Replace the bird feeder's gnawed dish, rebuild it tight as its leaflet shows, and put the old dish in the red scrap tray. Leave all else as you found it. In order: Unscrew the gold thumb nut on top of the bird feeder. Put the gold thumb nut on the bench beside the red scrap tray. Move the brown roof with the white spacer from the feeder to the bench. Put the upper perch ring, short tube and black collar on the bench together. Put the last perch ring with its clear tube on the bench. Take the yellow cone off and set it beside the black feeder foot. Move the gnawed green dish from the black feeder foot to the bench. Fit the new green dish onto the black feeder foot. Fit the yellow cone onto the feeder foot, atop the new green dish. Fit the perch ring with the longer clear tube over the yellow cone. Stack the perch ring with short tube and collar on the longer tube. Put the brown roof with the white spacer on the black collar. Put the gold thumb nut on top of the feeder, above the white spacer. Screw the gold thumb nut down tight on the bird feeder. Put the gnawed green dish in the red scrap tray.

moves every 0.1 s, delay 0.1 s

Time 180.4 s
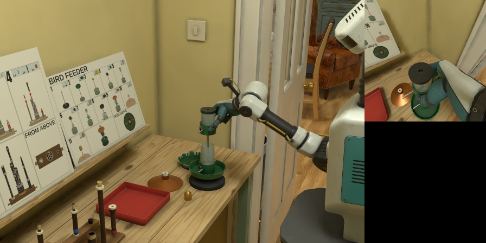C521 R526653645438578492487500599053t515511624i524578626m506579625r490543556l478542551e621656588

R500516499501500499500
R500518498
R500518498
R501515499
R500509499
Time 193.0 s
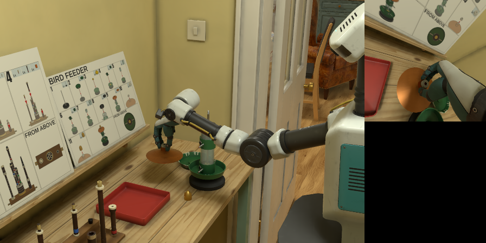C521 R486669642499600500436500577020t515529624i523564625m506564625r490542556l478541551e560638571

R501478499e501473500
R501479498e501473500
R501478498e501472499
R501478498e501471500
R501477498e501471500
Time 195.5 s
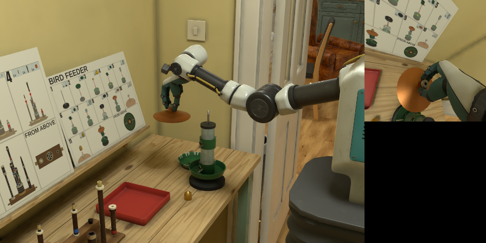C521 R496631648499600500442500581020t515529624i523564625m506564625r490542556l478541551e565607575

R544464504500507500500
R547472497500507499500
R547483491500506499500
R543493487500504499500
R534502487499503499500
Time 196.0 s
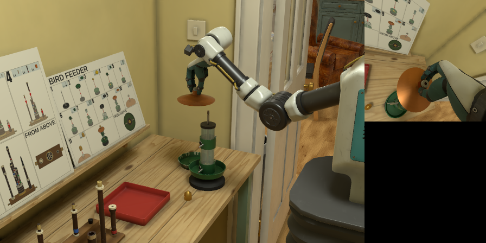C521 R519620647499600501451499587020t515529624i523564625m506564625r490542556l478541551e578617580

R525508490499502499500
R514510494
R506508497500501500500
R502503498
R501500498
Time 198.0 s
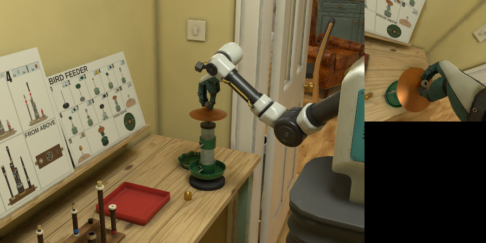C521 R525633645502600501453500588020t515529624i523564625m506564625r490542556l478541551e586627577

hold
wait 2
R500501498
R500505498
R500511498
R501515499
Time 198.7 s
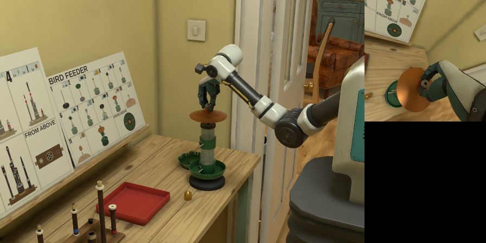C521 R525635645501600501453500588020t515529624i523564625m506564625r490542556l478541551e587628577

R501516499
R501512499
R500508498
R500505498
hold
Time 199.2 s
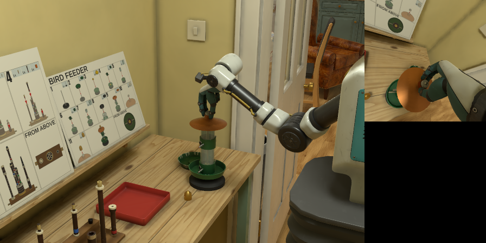C521 R525642645501600501453500588020t515529624i523564625m506564625r490542556l478541551e589631575

hold
hold
R501498498t501505499i500497499m500497499
Rt500499500i500499500m500499500
Rt500498500i500502500m500502500
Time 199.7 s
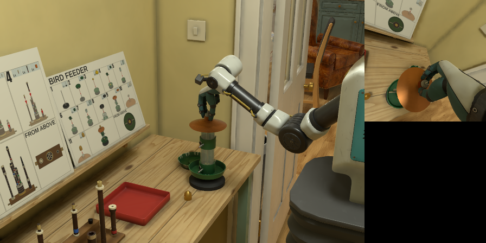C521 R525643645501600501453500588022t516528624i524565625m506565625r490542556l478541551e590631575

R500498499t500496500i500505500m500505500
R500495499t500490500i500511500m500511500r500499502l500499501
R500490499m500510500l501497503
R500481498r500499506l501498505
R500474497m500502500r500499504l501499503
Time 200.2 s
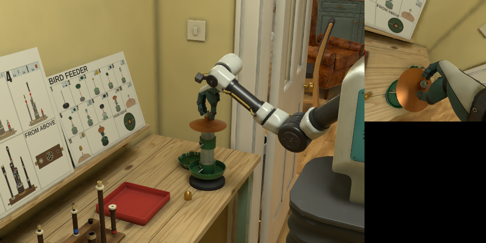C521 R525639645501600501453500588043t515518624i524576625m506576625r490541559l479539554e588629576

R500468495500498500500l500500502
R499466491500496500500r500500502l500500502
R497472483500492500500
R495481475500488500500r500500502l501500502
R494492468500485500500r500500502l501500502
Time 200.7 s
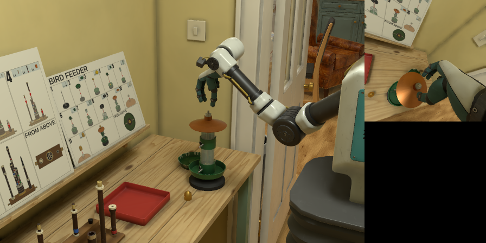C521 R524626639501600501444500583044t515517624i524576625m506576625r490540563l478539557e585626577

R493500464499483500500r500500502
R488510462499481500500r500500502
R483519463499480501500l500500501
R478530466499482501500
R475538469499483500500
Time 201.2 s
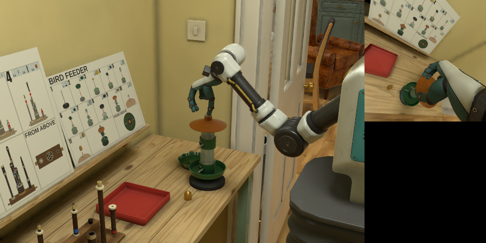C521 R516633621500600500421500561044t515517624i524576625m506576625r490540566l479539560e585633568

R474544474500486500500
R476548480500488501500
R483551485500490501500
R489553490500492501500
R496555496500494500500
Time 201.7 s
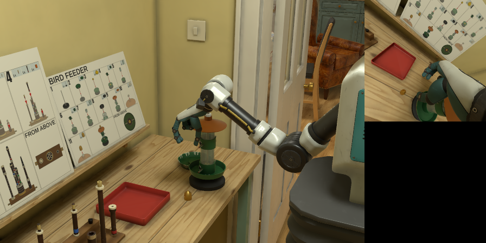C521 R506659612500600500410500543044t515517624i524576625m506576625r490540566l479539560e586640558

R501555501500496500500
R504552503
R504546503500499501500
R503537502501499501500
R503529501
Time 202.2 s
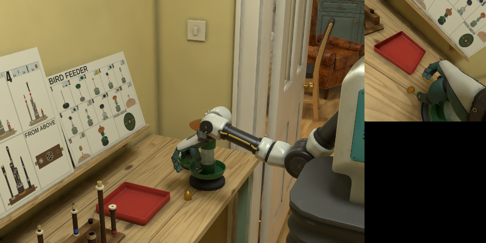C521 R507684614500600500408501539044t515517624i524576625m506576625r490540566l479539560e591643556

R502519499
R501511499
R500504499
hold
hold
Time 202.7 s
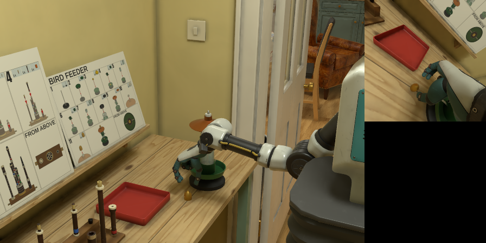C521 R507691614500600500408500539044t515517624i524576625m506576625r490540566l479539560e591644555

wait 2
R500502499t500501500
R500508499t500508499i500497500m500496499r500500499l500500499
R500518499t500503500m500497500r501500500l500501500
R500525499t500510498i499495499m500495499r500500499l500500499
R501526499t499500500i500499500m500500501r500500501l501500500
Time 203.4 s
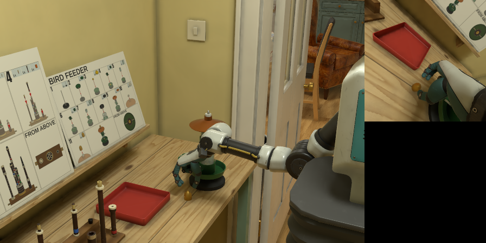C521 R507698614500600500408500539035t516523624i523573625m506573625r490540566l478539559e590643555

R501522499t499497500i500501500
R500514499l500500501
R500509499
hold
R501501499
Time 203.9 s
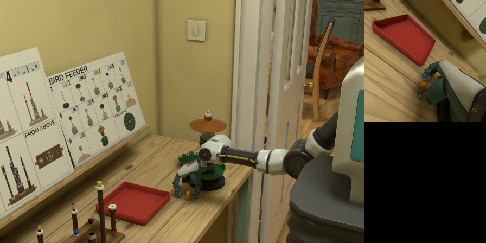C521 R507706614500600500408500539039t515520624i524574625m506574626r490540567l478539560e589643555

hold
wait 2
Rt500505500i500496500m500494499
hold
Rm500494500
Rt500503500i500497500m500496500
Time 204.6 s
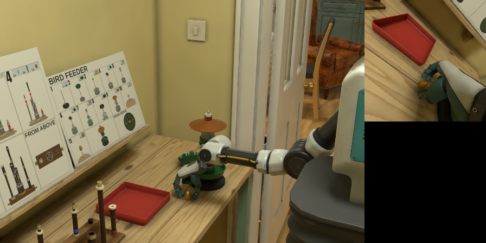C521 R507706614500600500408500539030t515524624i524570625m506568625r490540567l478539560e589643555

Rt500503500i500497500m500495500
Ri500497500m500495500
Rt500503500i500497500m500495500
Rt500499501i500497501m500501500
Rt500499500i500497500
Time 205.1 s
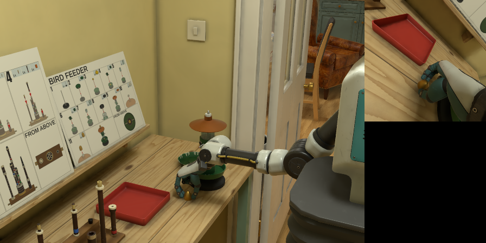C521 R507706614500600500408500539024t515526624i524566625m506563626r490540567l478539560e589643555

Ri500495500
Ri500494500
Ri500498500
Rt501506499m500497499r500500499l501500499
Rt501510498i499499498m500496498r500500497l501500497
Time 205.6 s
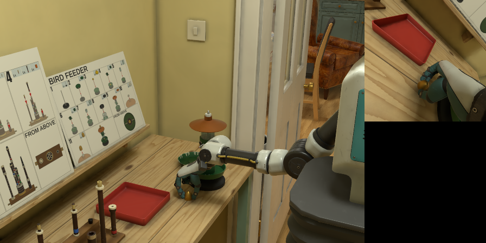C521 R507706614500600500408500539024t515524624i524562626m506565625r490540567l478539560e589643555

R501496498i499498499
R500493499t501508499i499495499m500496499r500500497l501500497
R500488499t501509498m500495498r500500497l501500497
R500481499500499500500t501511498i499493498m500494498r500500497
R500474498r500500497l500500498
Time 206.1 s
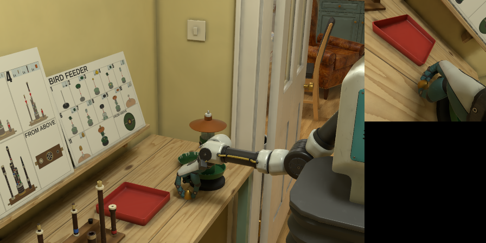C521 R507703614500600500408500539020t515527624i523562626m506563625r490540562l480539555e590643555

R498466499500498500500t501513497m500494498r500500497l500500498
R496459498500495500500t501515496i499493498m499493498l500501498
R493452498500491500500t501516495i499492497r500501498l500501498
R491448498499487500500
R489444498499484500500r499501498l500501499
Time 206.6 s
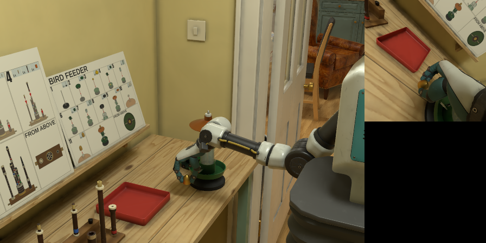C521 R505685614500600500405500530019t515528624i523562625m506563625r491540558l479540552e589641558

R491445501500482500500m500492497r499501499
R495446504500480500500
R502449510500480500500r500502499l500501499
R507451515499480500500
R513453520499480500500
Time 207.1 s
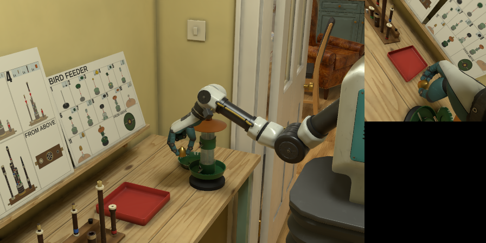C521 R502659616500600500400500498019t515528624i524562625m506563625r490542556l478542551e584631571

R517457523499480500500
R521458526500480500500
R524460528500480500500
R526462530500481500500
R527466530499482500500
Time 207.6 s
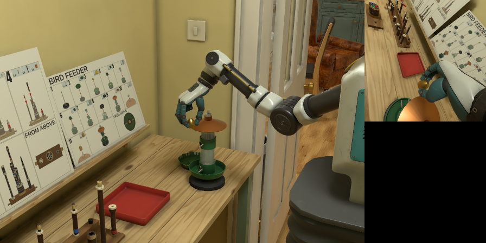C521 R512639630500600500407500464019t515528624i524562625m506563625r490543556l478542551e584614587

R526471528500484500500
R523478524500486500500
R519485519500488500500
R515494514500491500500
R510500509500494500500
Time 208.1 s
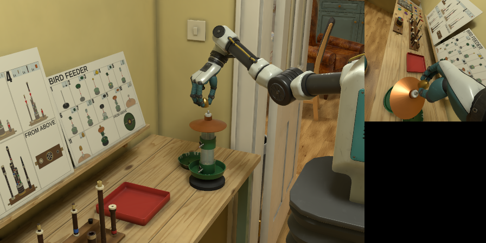C521 R523628643500600499419499441019t515528624i524562625m506563625r490543556l478542551e582595595

R506504503500497499500
R503503499
R501501498t500515496
R501499498501500500500
hold
